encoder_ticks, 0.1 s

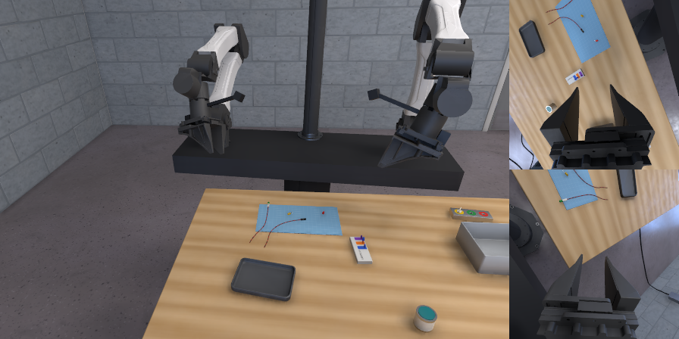R joints -8 -47 152 43 75 108, 280 -247 146, 54 18 -82, 80 -42 43, 40. L joints 7 -4 116 56 72 80, 339 169 170, 17 -34 -93, -92 28 -27, 55. Camera 1057 -3 535, -86 -16 -49, -17 99 -2
1957,1513,3781,2538,2905,3280,40,2129,2003,3364,2680,2862,2958,55

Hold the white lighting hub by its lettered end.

2080,1640,3718,2523,2961,3252,40,2169,2095,3257,2700,2908,2860,55
